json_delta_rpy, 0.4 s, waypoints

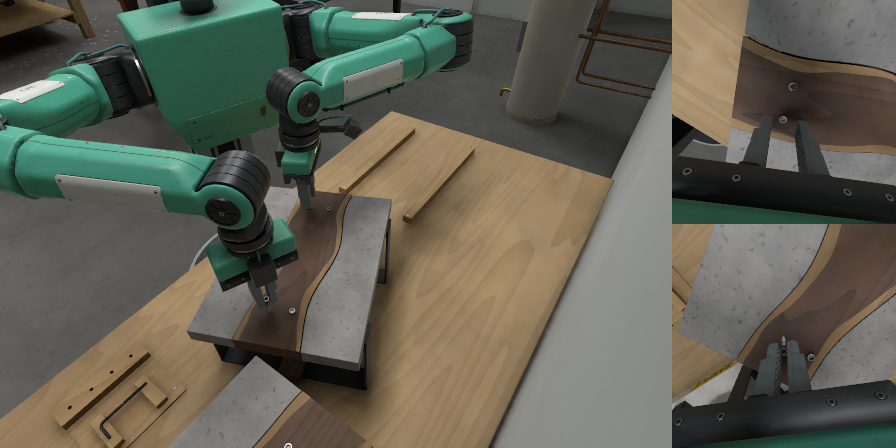R 676 -164 963, 0 0 -100, 5 100 0, 8. L 505 3 961, 0 0 -100, 77 -64 0, 26. Base. Camera 1068 -246 1471, -63 34 -69, 52 85 -5

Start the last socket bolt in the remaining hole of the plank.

{"right": {"position": {"x": -0.8, "y": -0.5, "z": -17.5}, "grip": 0.00}, "left": {"position": {"x": -0.4, "y": -0.5, "z": -0.7}}, "base": {"forward": 0.0, "left": -0.1, "turn_left": 0.0}}
